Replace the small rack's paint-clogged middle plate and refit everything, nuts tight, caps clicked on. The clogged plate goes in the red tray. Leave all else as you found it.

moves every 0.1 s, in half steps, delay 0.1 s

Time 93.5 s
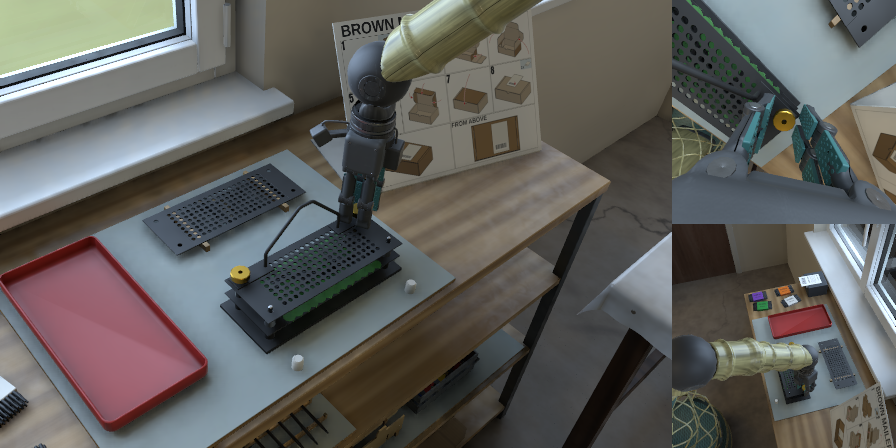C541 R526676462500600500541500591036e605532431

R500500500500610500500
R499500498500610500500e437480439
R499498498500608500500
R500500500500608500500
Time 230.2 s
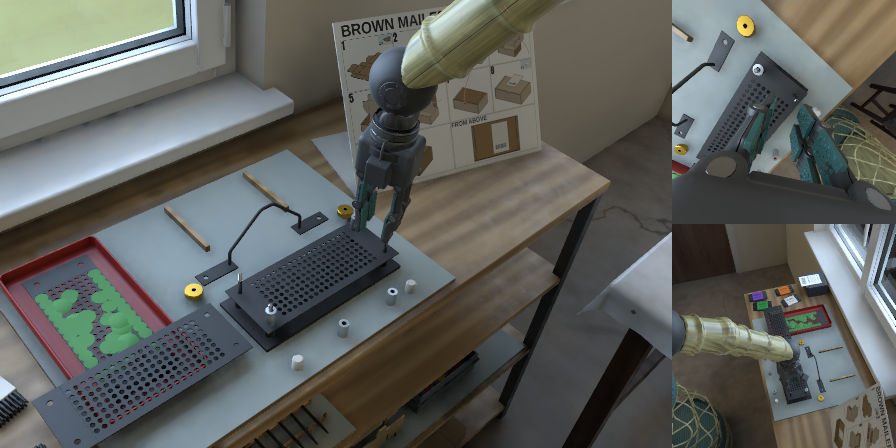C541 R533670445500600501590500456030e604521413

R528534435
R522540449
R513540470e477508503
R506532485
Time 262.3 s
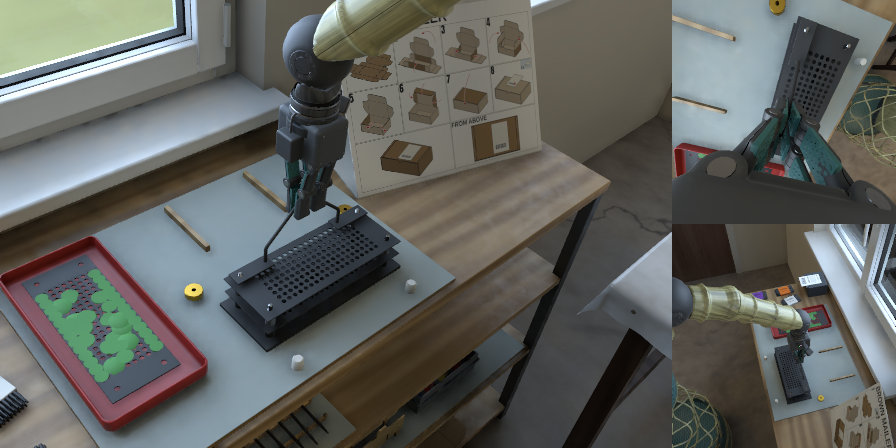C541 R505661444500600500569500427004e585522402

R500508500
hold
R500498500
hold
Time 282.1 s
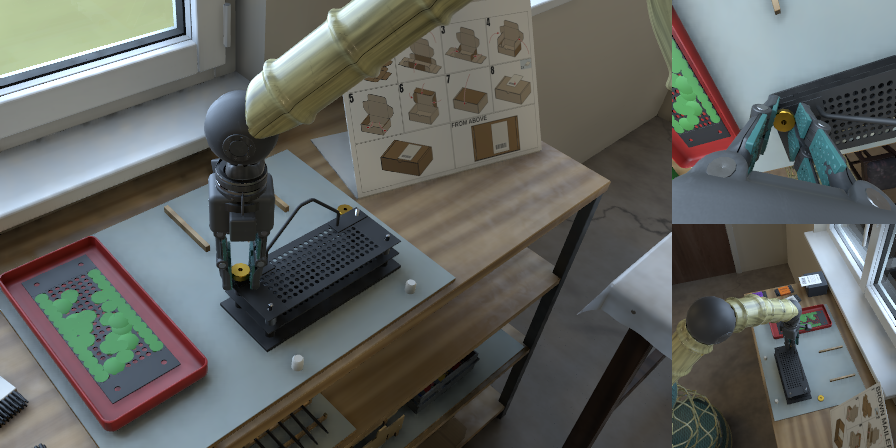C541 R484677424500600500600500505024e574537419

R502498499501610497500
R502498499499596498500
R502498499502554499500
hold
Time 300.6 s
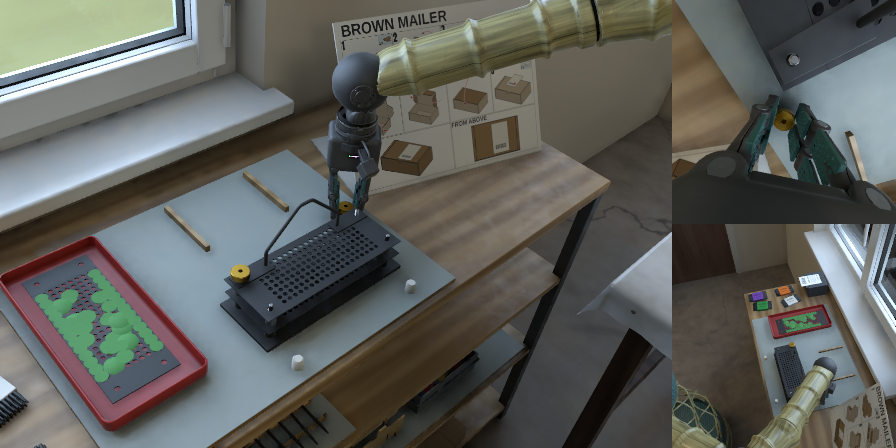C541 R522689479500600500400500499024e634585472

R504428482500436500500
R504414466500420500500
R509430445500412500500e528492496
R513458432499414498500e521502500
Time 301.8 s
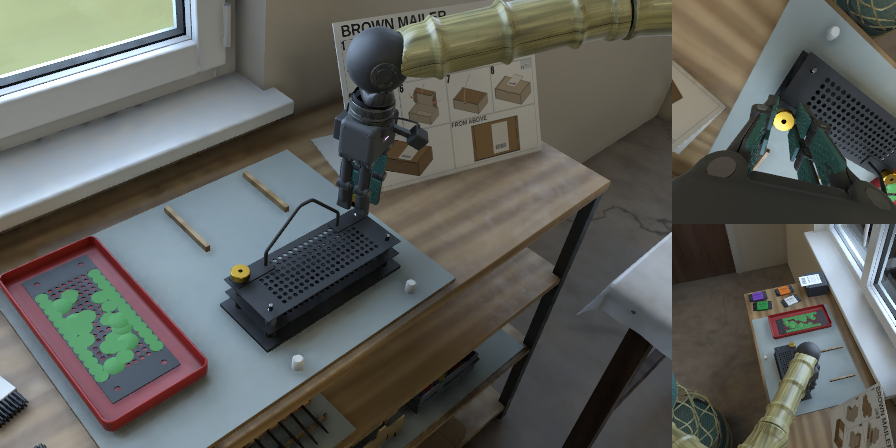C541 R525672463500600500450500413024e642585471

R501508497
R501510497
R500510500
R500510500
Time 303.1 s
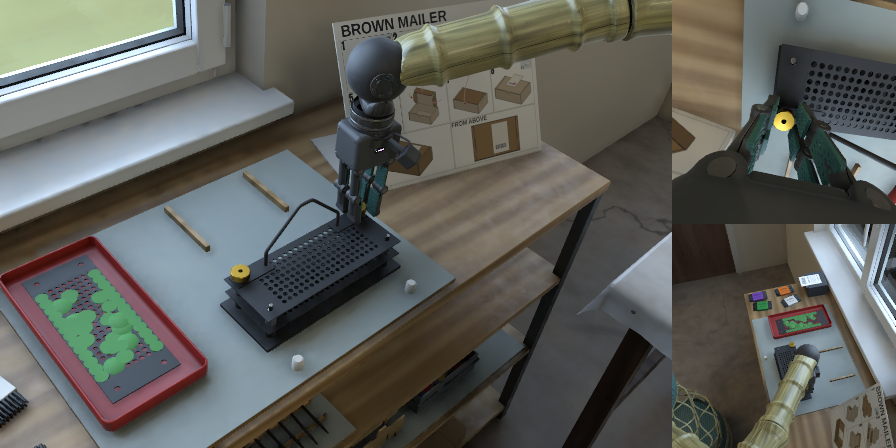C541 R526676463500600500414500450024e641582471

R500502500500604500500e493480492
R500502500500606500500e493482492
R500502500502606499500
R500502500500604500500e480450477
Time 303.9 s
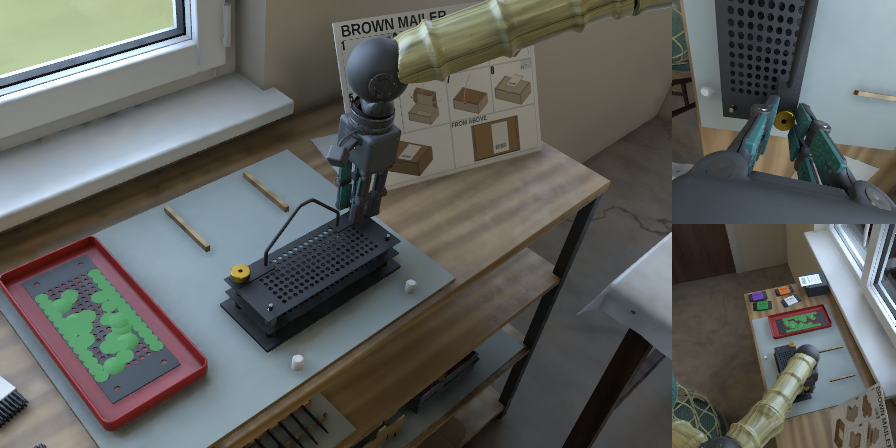C541 R525676463499600500452500588024e636568464

R502502499501608497500
R502502499499608498500e474458473
R502502499500610500500e475460470
R502502499499610498500
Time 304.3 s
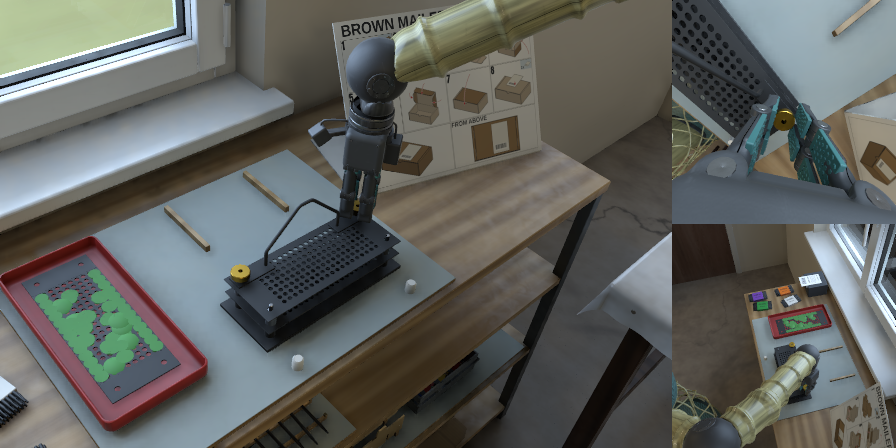C541 R526676463499600500530500595024e631558458

R502502499499610498500e464452463
R502502499500610500500
R502502499500610500500e457452455
R502502499499610498500
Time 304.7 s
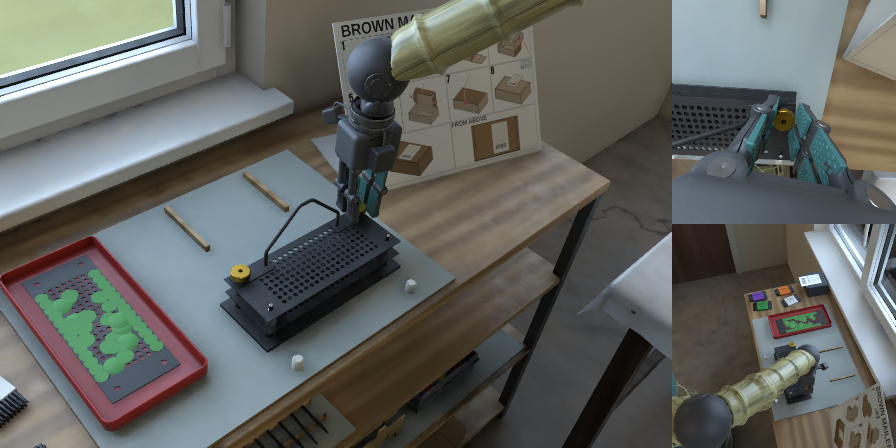C541 R526676463499600500591501541024e624547450

R502502499499610498500e446452447
R502502499501610497500e442454443
R499502498501610497500
R500502500499588498500e446468447
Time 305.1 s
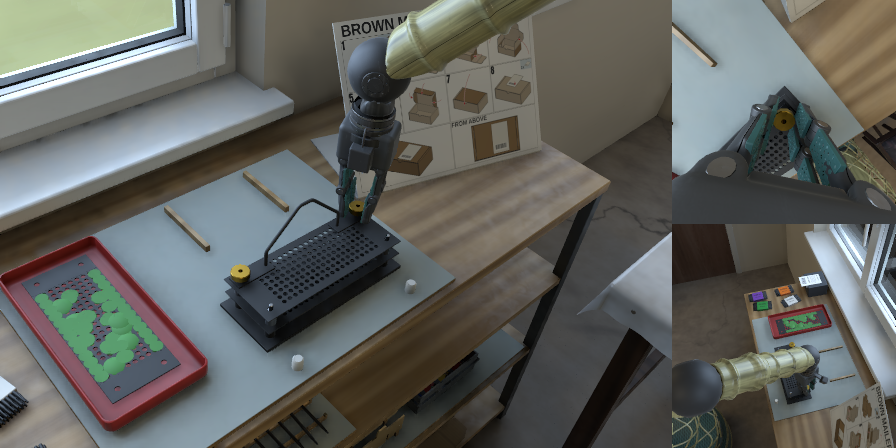C541 R526676463499600500592501460024e613537439

R500502500501546497500
hold
hold
R500500500500500500500
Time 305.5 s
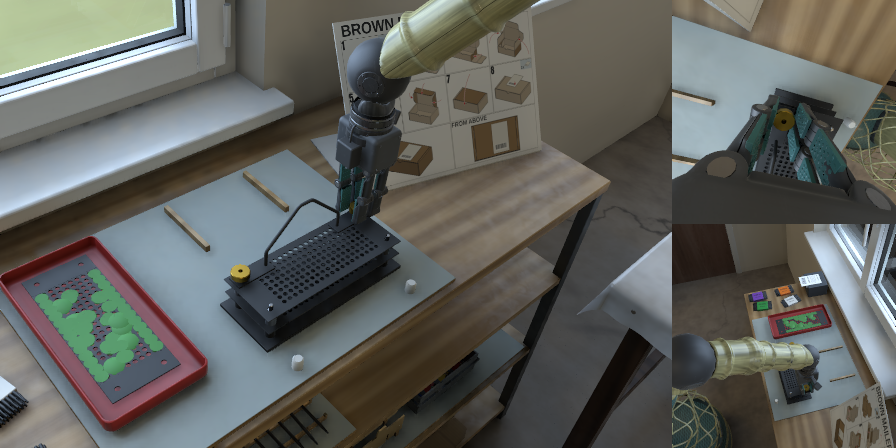C541 R526676463500600500568501426024e606533431

hold
hold
hold
R500500500500500500500
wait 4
R500500500500452500511
R500502500500404500500e551536556
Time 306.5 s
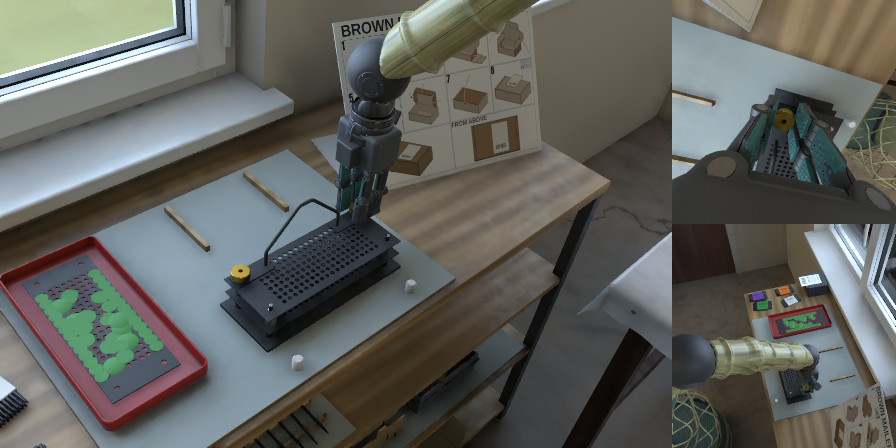C541 R526676463500600500567501426024e606533431

R502502499500390500500e560548565
R500502500500390500500
R499498498500390500500e551550556
R499498498500390500500e548552556
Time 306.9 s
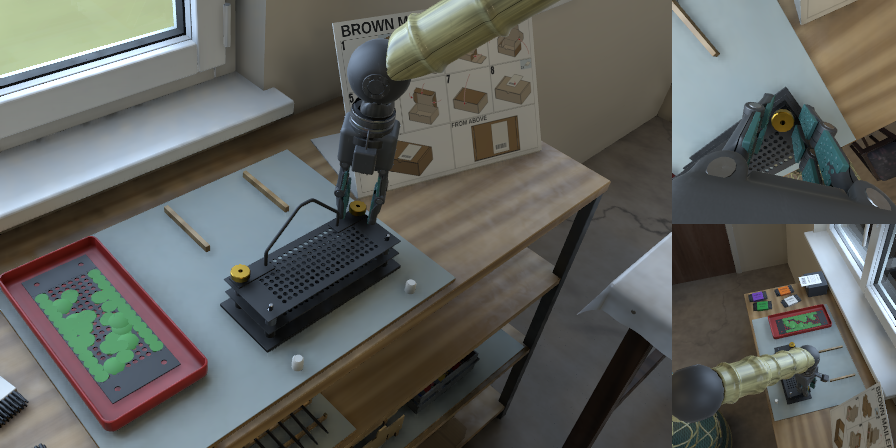C541 R526676463500600500600500494036e617541443

R500500500500390500500e543554550
R500502500500390500500
R499500498500392500500e534550538
R498498496500392500500
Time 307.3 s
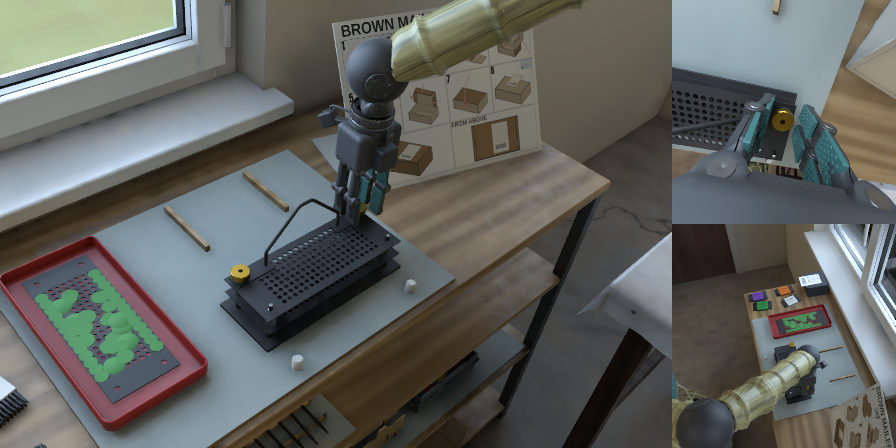C541 R526676463500600500571500570036e627552454

R499500498500390500500e527548533
R500502500500390500500
R500500500500392500500e523544526
R501498497500394500500
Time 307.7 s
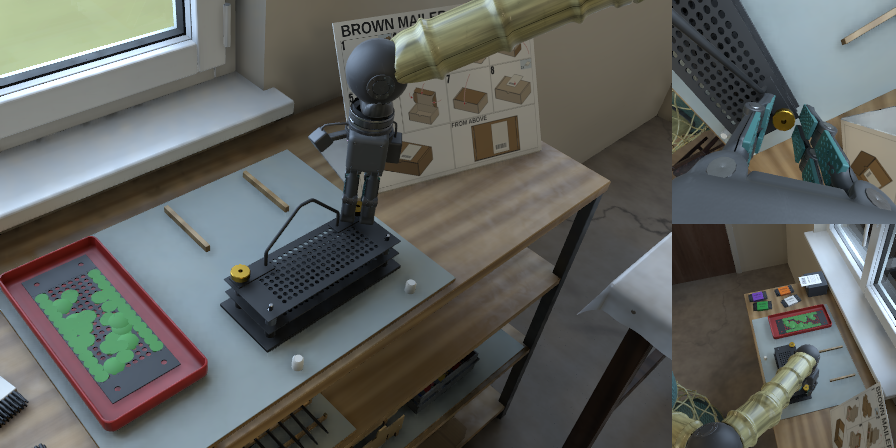C541 R526676463500600500496500600036e633562461

R499498498500396500500e516536521
R499500498500396500500
R500500500500396500500e511534517
R499500498500396500500
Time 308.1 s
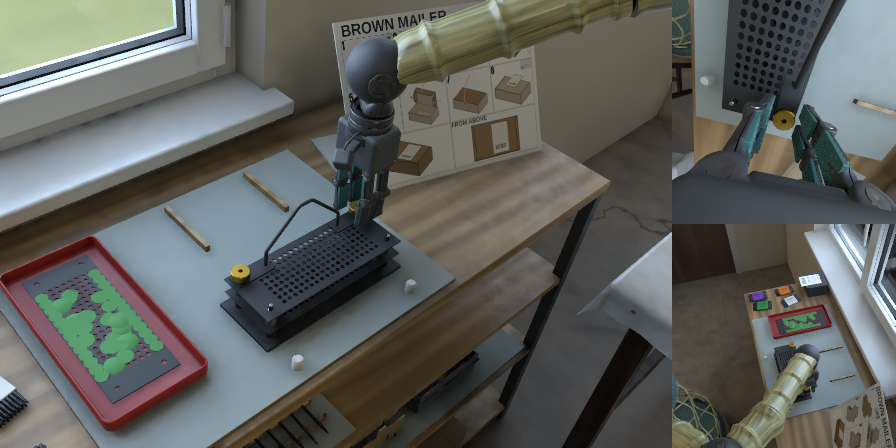C541 R526676463500600500426500567035e637570465

R499500498500396500500e512530514
R499500498500396500500
R499500498500394500500
R499498498500396500500e508526511
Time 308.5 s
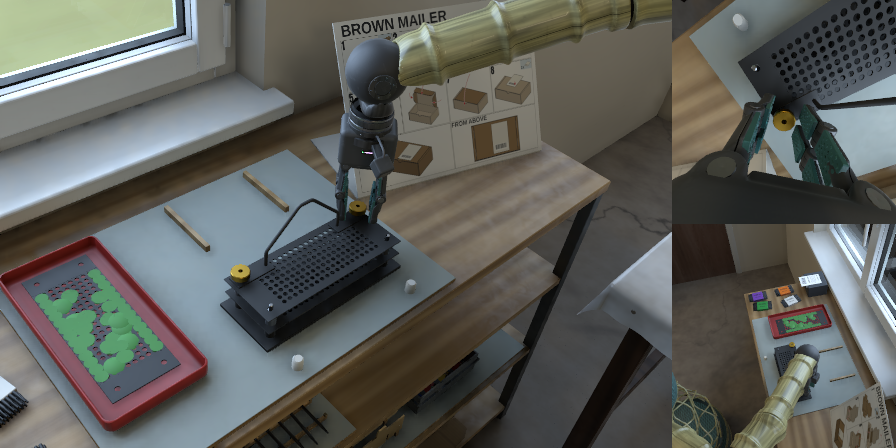C541 R526676463500600501400500494035e639577468

R501498497500396500500
R500500500500396500500
R500500500500416500500e504520507
R499500498500456500500
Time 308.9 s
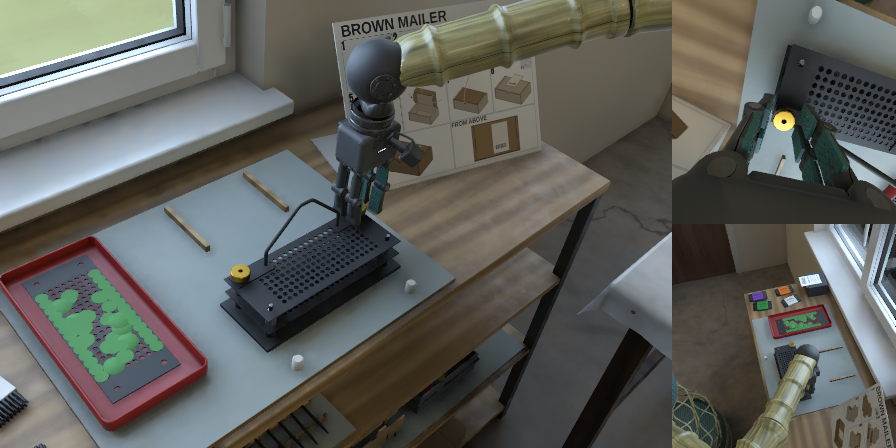C541 R526676463500600501434500424035e640581470

hold
R499498498
hold
hold
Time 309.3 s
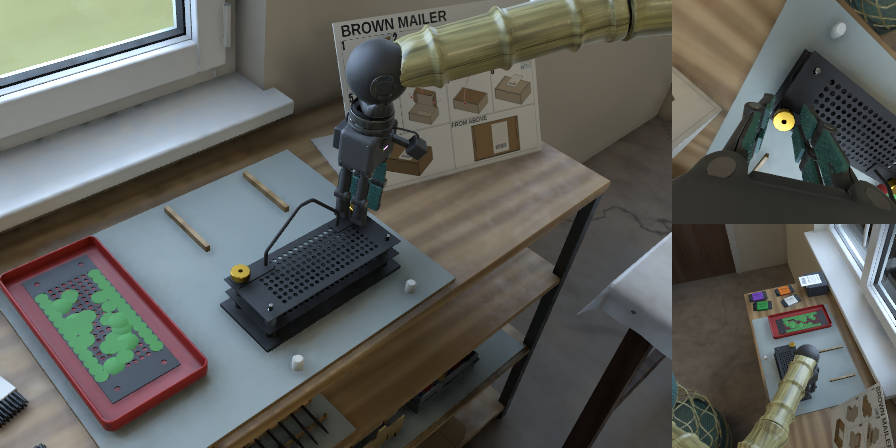C541 R526676463500600501450500413036e641583471

R500500500500544500479
R500500500500588500500e494484494
R499498498500604500500
R499498498500606500500e493478490
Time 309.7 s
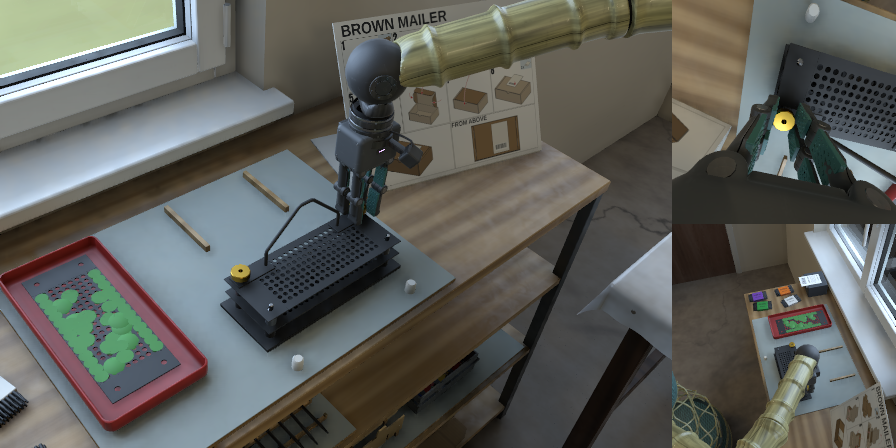C541 R526676463500600500419500441024e640581470

R499498498500606500500
R499498498500604500500
R499498498500604500500e481442474
R499498498500606500500
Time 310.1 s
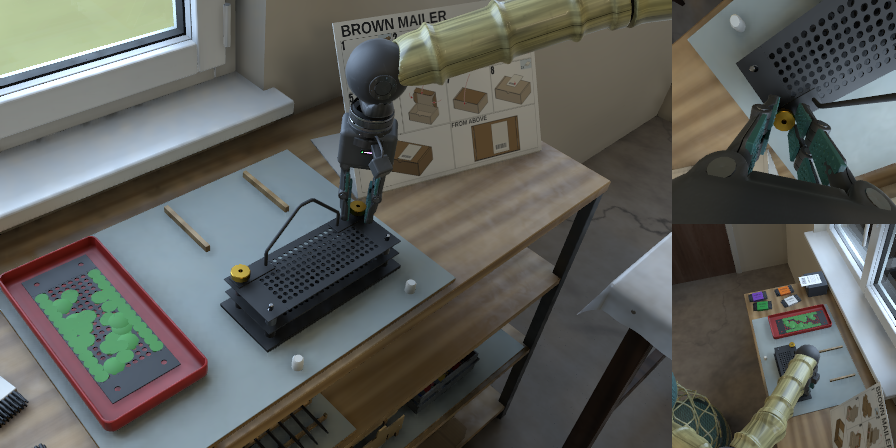C541 R526676463500600500401500517024e638575468

R499498498500604500500
R499498498500604500500e483462477
R499498498500606500500
R499498498500608500500e478460476
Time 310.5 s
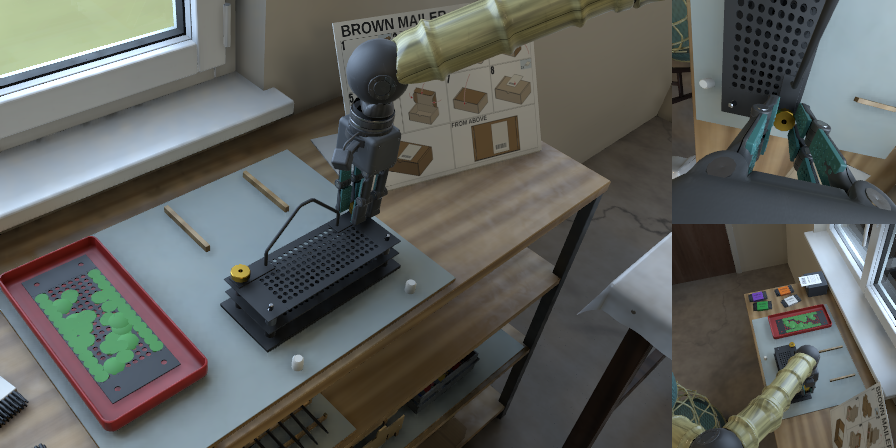C541 R526676463499600500443500582024e634564462

R499498498499610498500
R500498500499610498500e471454468
R500498500500610500500e469456464
R500498500500610500500
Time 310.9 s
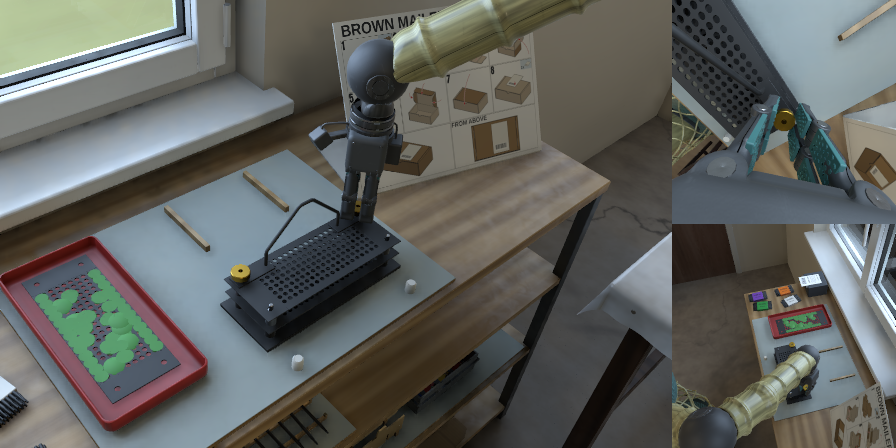C541 R526676463499600500522500597024e628554455

R500496500499610498500e458450457
R500496500499610498500e457452455
R500496500500610500500e452452449
R500496500502610499500
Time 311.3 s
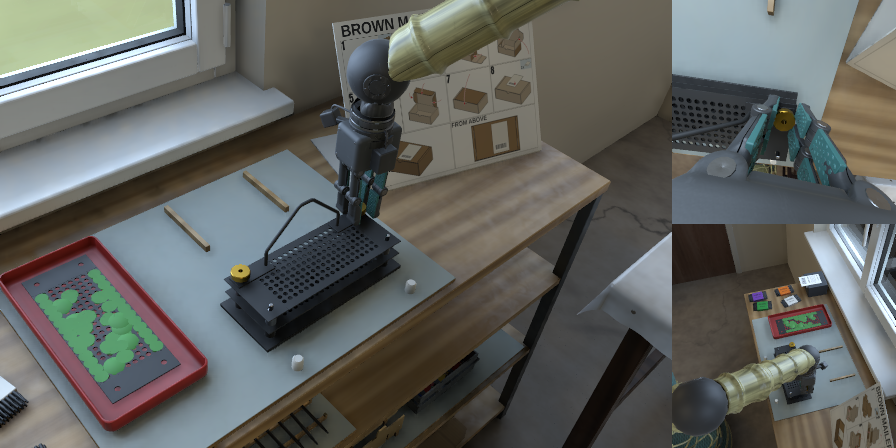C541 R526676463499600500587501549024e620544446

R500496500499610498500e443454442
R500496500499610498500e443460442
R500496500501610497500
R500496500501608497500e437466434
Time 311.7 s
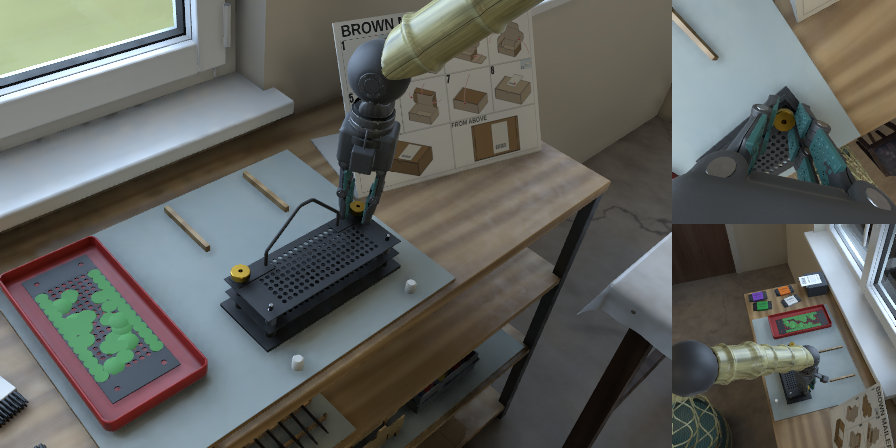C541 R526676463499600500595501468024e608534434

R500496500501584497500
R500496500501540497500
hold
hold
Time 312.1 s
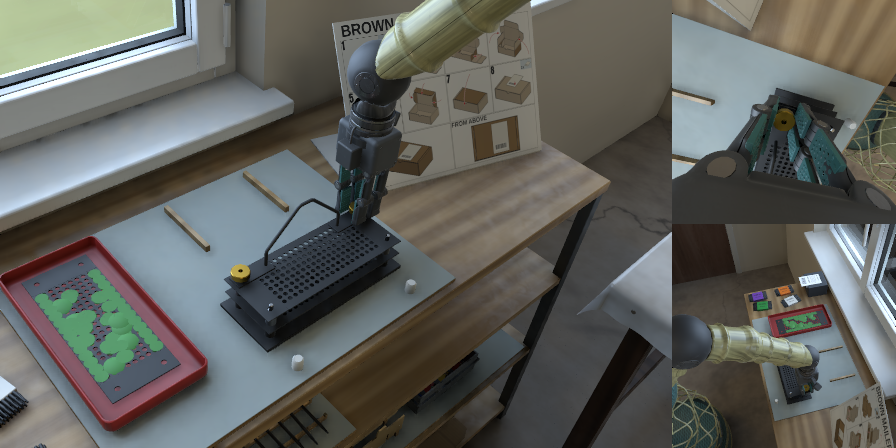C541 R526676463499600500568501427024e598529424

R500500500500500500500
hold
hold
hold
R500498500501452497511
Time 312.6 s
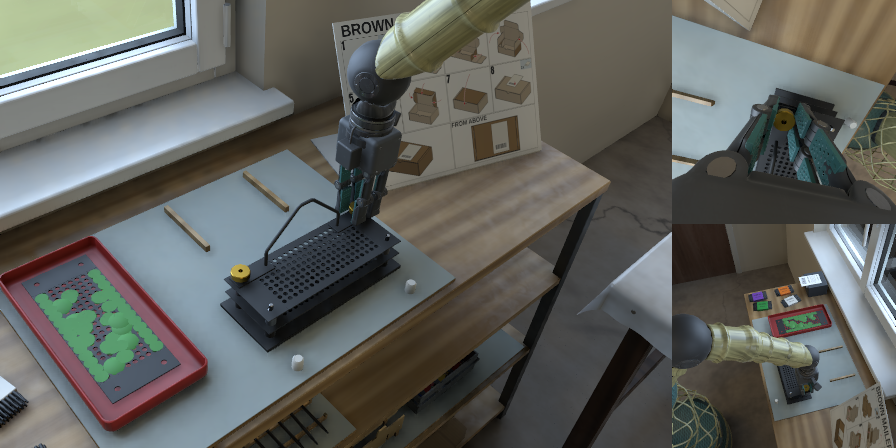C541 R526676463499600500568501426024e598529424

R500496500501404497500e554524553
R500496500500390500500
R502500499500390500500e566540567
R499500498500390500500
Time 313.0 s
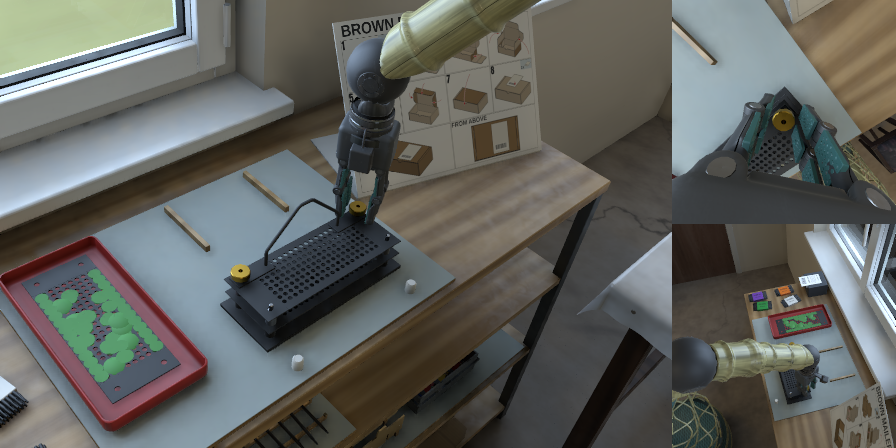C541 R526676463500600500599500484035e607533432

R499500498500390500500
R500500500500390500500e552550558
R499500498500390500500
R500500500500392500500e546554550
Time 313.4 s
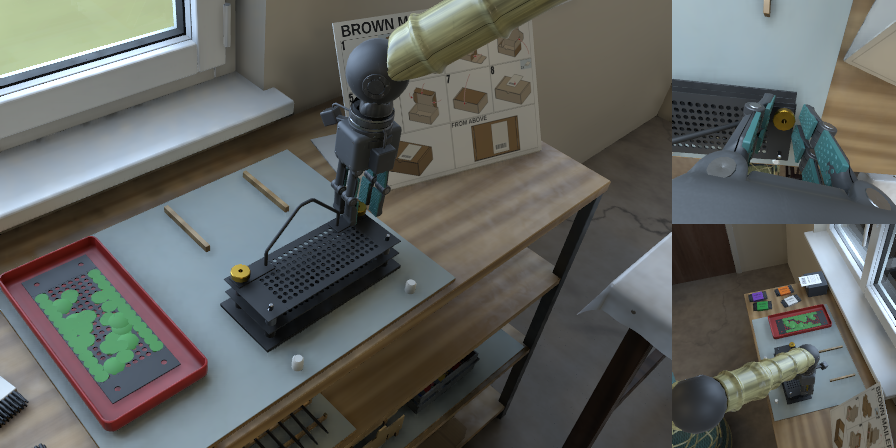C541 R526676463500600501578500563035e619543445

R499500498500392500500
R499500498500390500500e536552542
R499500498500390500500
R500500500500390500500e529548532
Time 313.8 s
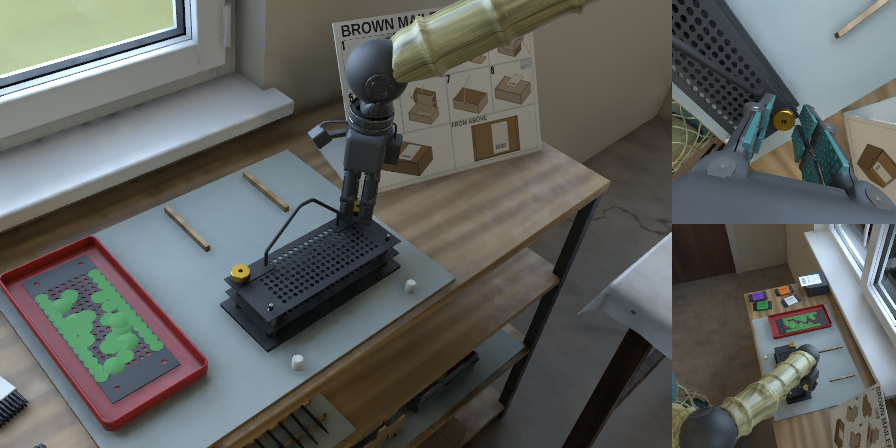C541 R526676463500600501506499600035e628555455

R501500497500390500500
R501500497500392500500e522544527
R499500498500396500500
R498500501500396500500e514538522
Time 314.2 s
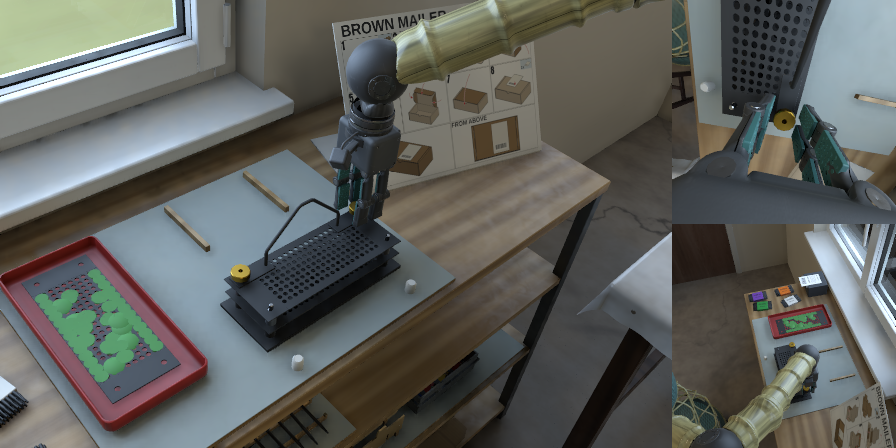C541 R526676463500600500431499572035e634564462

R499500498500396500500
R499500498500396500500e514534517
R499500498500394500500
R500500500500394500500e512530514
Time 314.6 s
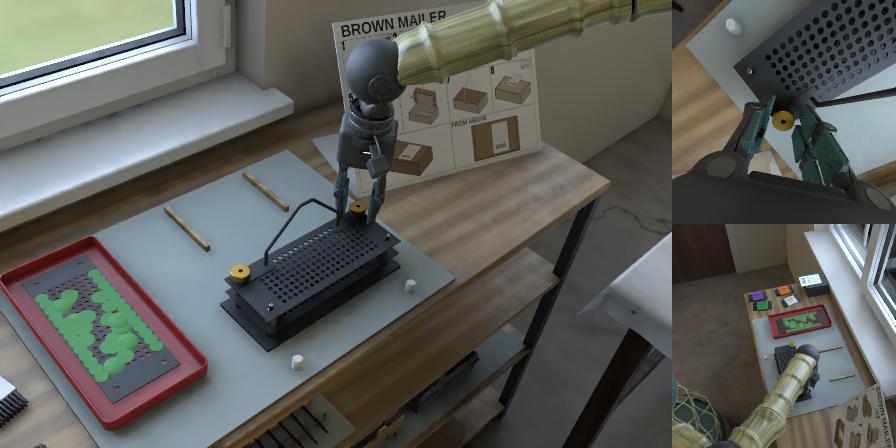C541 R525676463500600500400500502035e637572466

R499498498500396500500
R501498497500396500500e508526511
R499500498500396500500
R500502500500420500500
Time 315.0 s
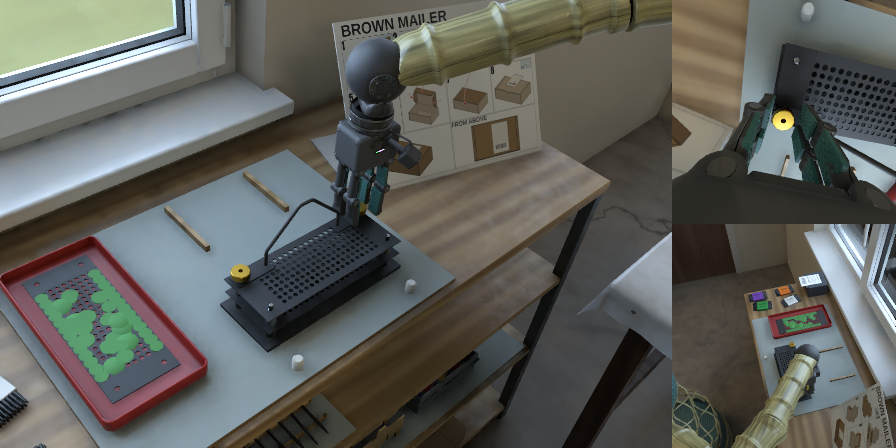C541 R525676463500600500429500430035e639578469

R500498500500462500500
R499498498
hold
R499500498500500500500
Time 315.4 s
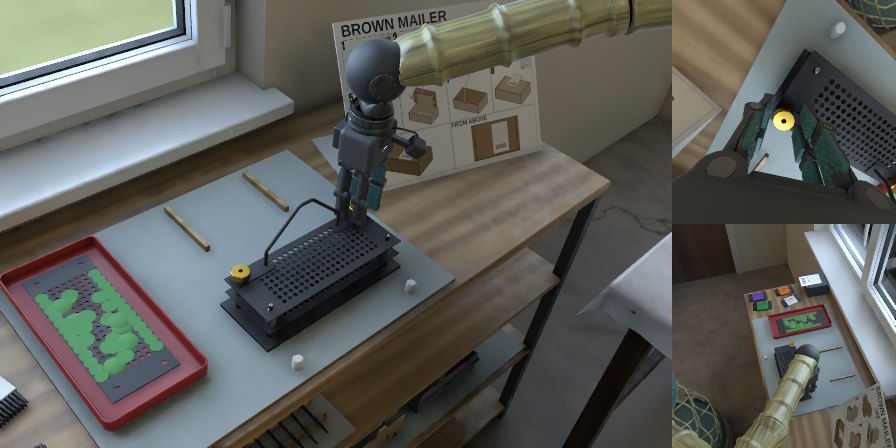C541 R525676463500600500450500413035e640580469

hold
hold
R500498500500544500479e499498498
R500500500500588500500
R499500498500604500500e493478490
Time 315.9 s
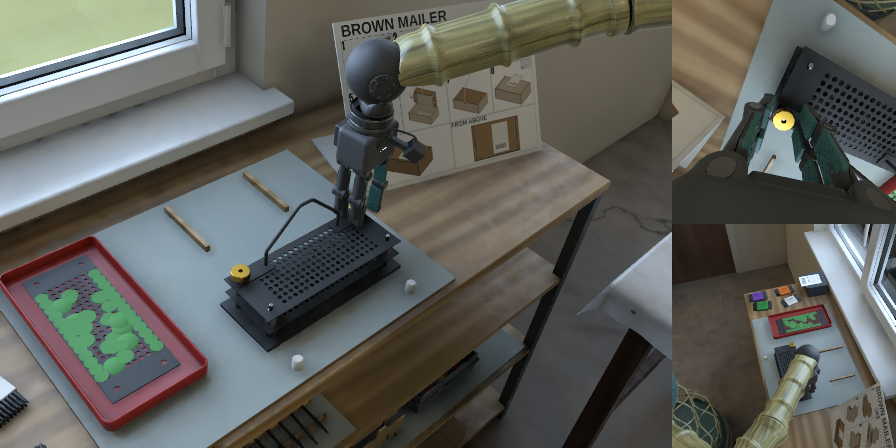C541 R525676463500600500432500427035e640579469

R498498496500604500500e481450478
R501498497500606500500
R500496500502606499500
R500498500502604499500
